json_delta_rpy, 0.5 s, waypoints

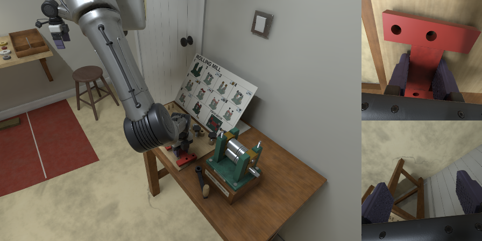R 392 -400 288, 0 0 -100, 0 -100 0, 94. L -186 212 22, 0 0 -100, -91 -42 0, 36. Base. Camera -116 827 767, -9 -73 -67, -99 11 0

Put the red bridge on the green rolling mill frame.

{"right": {"position": {"x": -0.1, "y": 0.5, "z": 0.0}}, "left": {"position": {"x": -11.4, "y": 8.9, "z": 132.6}, "rotation": {"roll": 0.1, "pitch": -0.1, "yaw": 0.5}, "grip": 0.00}}
